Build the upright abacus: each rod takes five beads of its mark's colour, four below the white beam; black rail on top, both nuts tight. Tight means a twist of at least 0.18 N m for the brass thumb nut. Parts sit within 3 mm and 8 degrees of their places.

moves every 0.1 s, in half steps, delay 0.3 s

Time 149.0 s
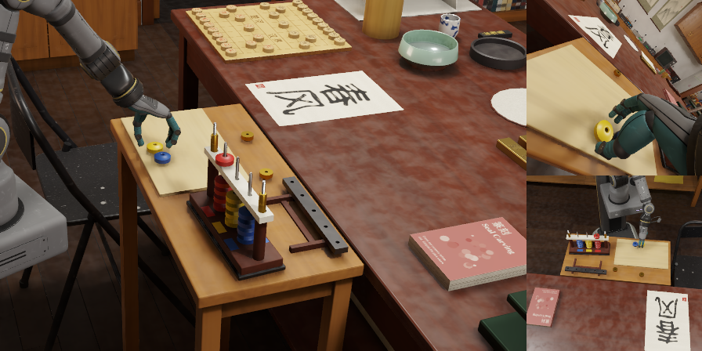C532 R456730640500600500599500515043t513512604i520567605m505567605e403626587

Rt500505499i499497499m500497499
R503496499t499500500i500499500m500499500
R503480499t500504500i500497500m500497500
R504460493t500506499i500496500m500497499
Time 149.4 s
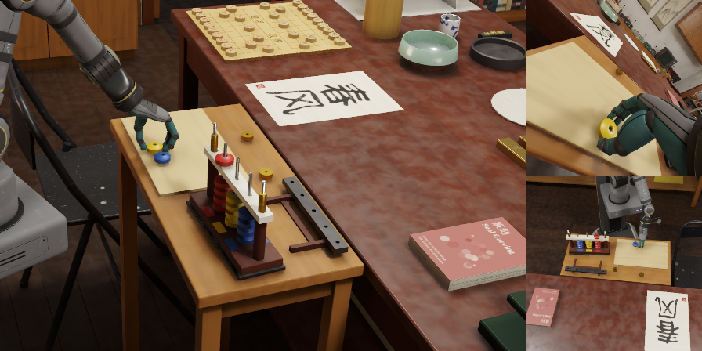C532 R456731641500600500599500515032t513517604i520561605m505561605e404627588

R511444472t501505499i500497499
R520436446t501506499i499496499m500496499
R530436415t500505499
R536438396t500506499
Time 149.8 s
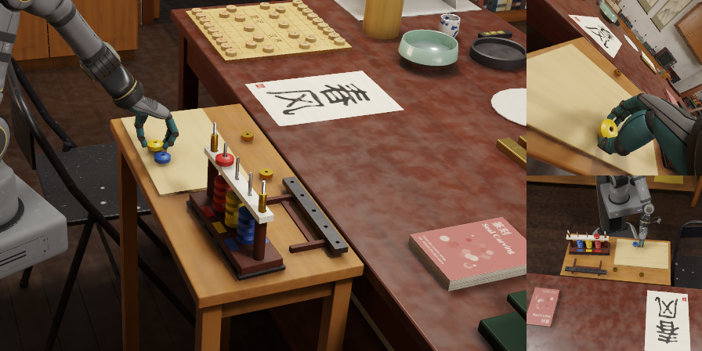C532 R456727640500600500599500515028t513519604i520559605m505560605e402625584

R539442387i500497500
R542442385
R543442383
R543442383t500504500i500498500m500498500
